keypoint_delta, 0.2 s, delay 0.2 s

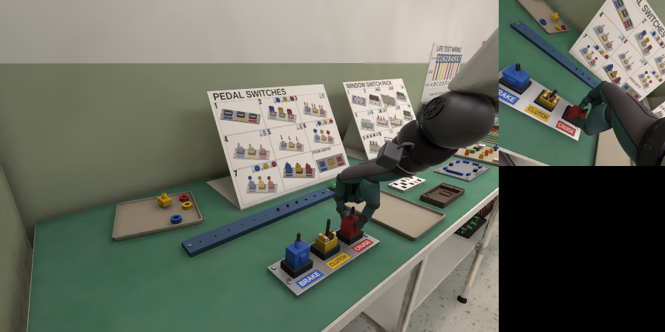R 196 276 436, 0 100 1, -57 -1 82, 9, tips 14 31 124, 15 64 126, 7 45 63, -10 42 56, -22 42 51. Base. Camera 330, 0 36 93, 100 0 0

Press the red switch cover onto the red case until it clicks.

R500500500508500488492500512t500490500i500510500m500498507r500498505l500498505 B500500500
